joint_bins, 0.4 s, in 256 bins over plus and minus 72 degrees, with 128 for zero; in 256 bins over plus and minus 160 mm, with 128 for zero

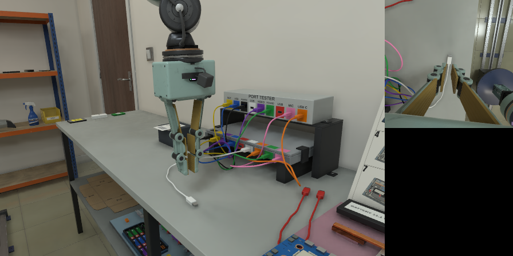R joints 36 32 109 0 39 59, 604 -423 103, 0 0 -100, -100 10 0, 14. Torso joints 22. Camera 268 -917 343, 56 79 -25, 81 -59 -4

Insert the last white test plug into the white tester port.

128 129 128 128 127 127 1 128
